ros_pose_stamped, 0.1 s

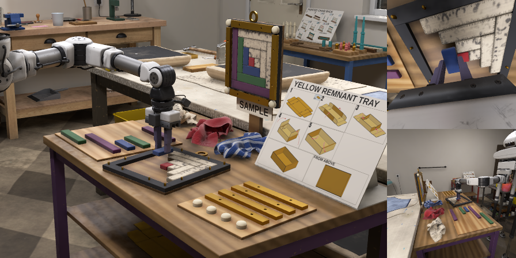R 692 -210 67, 0 -1 -100, 20 -98 0, 31. Base. Camera -234 -1726 642, 54 79 -28, 83 -57 0
pose: {position: {x: 0.6915, y: -0.2095, z: 0.0668}, orientation: {x: 0.995, y: 0.103, z: -0.003, w: 0.002}}
gripper: {position: 0.0306}
base: {forward: 0.0000, left: 0.0000, turn_left: 0.000}

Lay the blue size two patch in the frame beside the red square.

pose: {position: {x: 0.6902, y: -0.2088, z: 0.0638}, orientation: {x: 0.995, y: 0.099, z: 0.002, w: 0.002}}
gripper: {position: 0.0000}
